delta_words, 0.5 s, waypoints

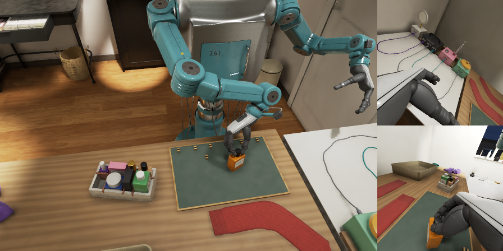R 177 702 524, 6 88 -48, -99 0 -11, 13, tips 16 32 125, 21 60 126, 4 60 126. L 586 594 683, -73 41 -55, -69 -44 58, 96, tips 15 12 123, 21 -106 124, 4 -106 125. Base. Camera 802, 0 74 68, 100 0 0

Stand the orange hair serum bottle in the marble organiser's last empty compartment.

R left 11 up 19 near 2 ccw 1 close 13t499513496i499492497m500493497 L right 0 B500500500
